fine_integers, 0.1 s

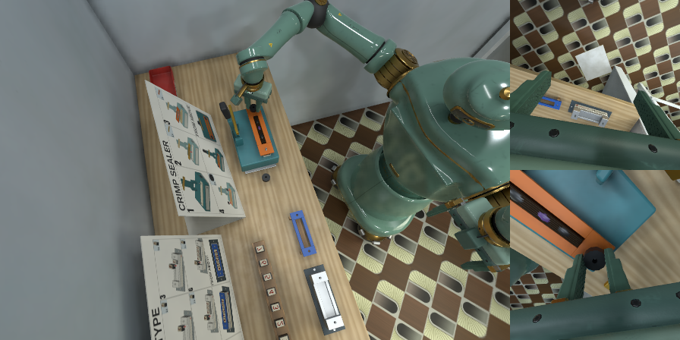R 600 -362 99, 0 -1 -100, 72 -70 0, 26. L 381 239 277, 0 0 -100, 0 100 0, 110. Base. Camera 794 150 876, -13 -35 -93, -92 38 -2
60023,-36184,9861,28883,12200,-50,2585,38090,23865,27743,38,-31392,10,11000,0,0,0

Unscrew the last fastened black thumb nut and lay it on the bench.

60081,-36176,10086,25304,18498,-120,0,38098,23895,27750,37,-31401,23,11000,2,1,-1
